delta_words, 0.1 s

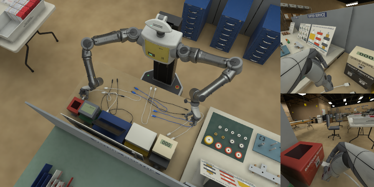R -613 1810 821, -27 77 -58, -91 -1 41, 4, tips 17 36 122, 19 63 123, 7 49 66, -11 47 59. L 284 1615 514, -44 85 -29, -55 -1 83, 15, tips 16 -29 122, 18 -73 124, 7 -47 80, -11 -44 71. Base. Camera 1838, -5 90 43, 100 5 0

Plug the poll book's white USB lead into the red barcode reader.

R near 3 ccw 4 close 4t502518493i503482490m500500501r500500500 L up 1 away 1 close 1t500501500i500500500m500500500r500499500 B500500500
